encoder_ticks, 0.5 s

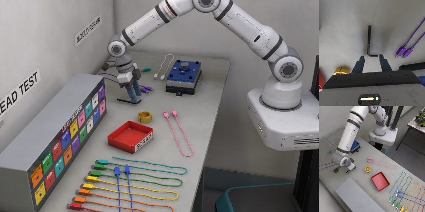R joints 9 45 81 -1 70 14, 620 -86 30, -28 3 -96, -36 -93 7, 44. Torso joints 427. Camera 700 1520 881, -9 -87 -49, -99 11 -1
2145,2559,2974,2041,2846,2202,44,427

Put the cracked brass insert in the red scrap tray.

2052,2454,3116,2044,2700,2178,68,427
